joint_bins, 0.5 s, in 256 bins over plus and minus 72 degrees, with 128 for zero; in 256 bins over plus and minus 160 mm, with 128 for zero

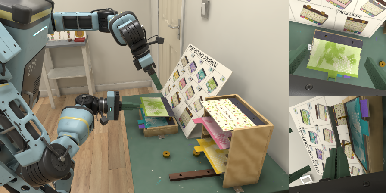R joints 44 20 -76 111 -54 -79 -8, 464 -41 95, 99 0 -13, -13 1 -99, 1. L joints 109 7 -90 87 64 -86 -99, 548 -35 199, 41 0 -91, 0 -100 0, 110. Torso joints 450. Base. Camera 390 -822 543, 12 88 -46, 99 -16 -3

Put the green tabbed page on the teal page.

127 128 127 125 126 129 131 0 128 128 128 128 128 128 128 255 128 128 128 128
